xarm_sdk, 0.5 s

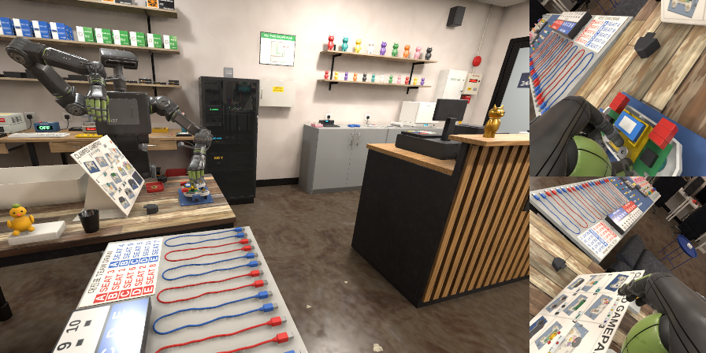R 424 -44 1106, 0 0 -100, 100 0 0, 96, tips 15 -12 123, 21 106 124, 4 106 125, -13 107 122, -28 104 102. L 564 309 805, 0 0 -100, -90 44 0, 6, tips 15 -32 125, 15 -62 125, 7 -44 72, -9 -40 63, -21 -39 58. Base. Camera 1747 138 1244, -86 40 -32, 41 91 4
right.set_servo_cartesian([424.2, -44.1, 1106.4, -179.9, 0.1, 90.0])
right.set_gripper_position(850)
right.move_thumb(15.0, -12.0, 123.1)
right.move_index(21.1, 105.6, 124.2)
right.move_middle(4.0, 106.3, 125.3)
right.move_ring(-12.5, 106.7, 121.6)
right.move_little(-28.1, 104.4, 102.2)
left.set_servo_cartesian([563.8, 309.1, 804.7, 179.8, 0.1, -116.3])
left.set_gripper_position(51)
left.move_thumb(15.1, -32.3, 124.5)
left.move_index(15.4, -62.3, 124.6)
left.move_middle(6.6, -43.9, 72.2)
left.move_ring(-9.4, -40.1, 63.5)
left.move_little(-21.0, -39.3, 57.6)
base.move(0.0, 0.0, 0.0)

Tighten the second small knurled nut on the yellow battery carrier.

right.set_servo_cartesian([424.3, -44.2, 1106.4, -179.9, 0.1, 90.0])
left.set_servo_cartesian([563.5, 308.1, 804.4, 179.7, 0.1, -116.2])
left.set_gripper_position(79)
left.move_thumb(15.0, -30.2, 124.5)
left.move_index(14.6, -63.6, 125.4)
left.move_middle(6.6, -43.9, 73.2)
left.move_ring(-9.4, -40.2, 65.0)
left.move_little(-21.0, -39.3, 58.6)
